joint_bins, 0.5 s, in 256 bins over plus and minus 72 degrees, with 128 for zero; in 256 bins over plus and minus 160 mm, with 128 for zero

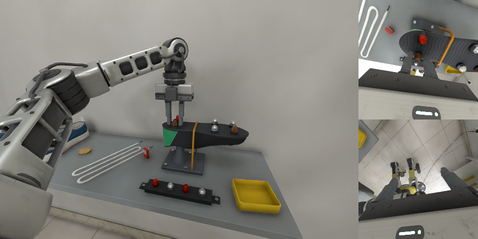R joints -1 142 37 91 -32 110 -149, 302 -269 343, 0 0 -100, 0 -100 0, 110. L joints 120 52 -100 78 -75 107 -130, 478 338 173, 0 0 -100, 39 -92 0, 27. Torso joints 241. Base. Head 36 21. Camera 115 55 354, 75 55 -36, 59 -81 0

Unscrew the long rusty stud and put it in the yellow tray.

128 128 128 128 128 128 128 255 128 128 128 128 128 128 127 0 128 128 128 128 128 128
